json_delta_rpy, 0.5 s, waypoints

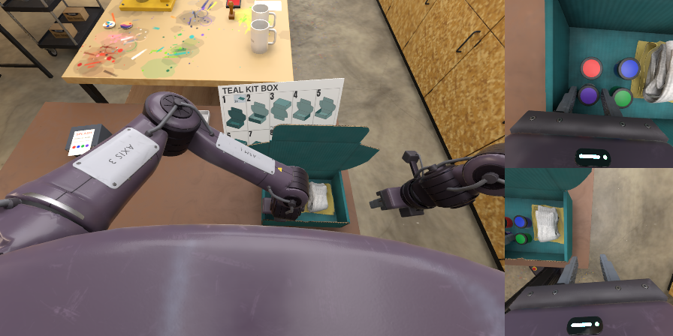R 307 -362 171, 14 0 -99, 16 -99 2, 42. L 323 -76 32, 26 0 -97, -1 -100 0, 46. Base. Camera 117 -1 740, 45 2 -89, 5 -100 0

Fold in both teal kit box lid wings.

{"right": {"position": {"x": 0.0, "y": -0.1, "z": 0.0}}, "left": {"position": {"x": -3.0, "y": 0.7, "z": 27.5}, "rotation": {"roll": -0.1, "pitch": -0.1, "yaw": 0.0}}, "base": {"forward": 0.0, "left": -0.1, "turn_left": 0.0}}
